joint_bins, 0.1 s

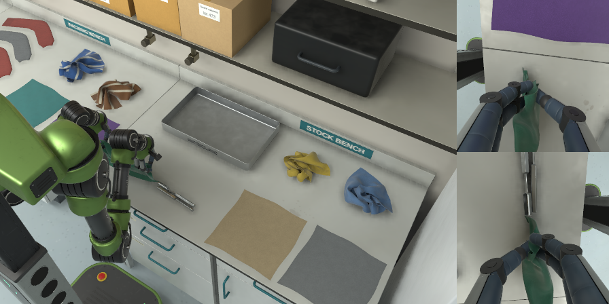R joints -27 -7 132 -17 -88 -157, 416 -86 104, 0 0 -100, -100 1 0, 0, tips 0 -5 146, 12 4 147, -12 7 147. L joints -18 -10 135 -12 -87 -165, 415 139 103, 0 0 -100, 100 2 0, 0, tips 0 6 146, 12 -8 147, -12 -7 147. Torso joints 696. Base. Camera -282 -909 1437, 53 35 -77, 54 -84 -1

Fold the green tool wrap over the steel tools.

125 124 127 126 131 131 1 128 128 128 128 128 128 128 128 128 128 123 128 128 133 129 0 128 128 128 128 128 128 128 128 128 128 128 128 128
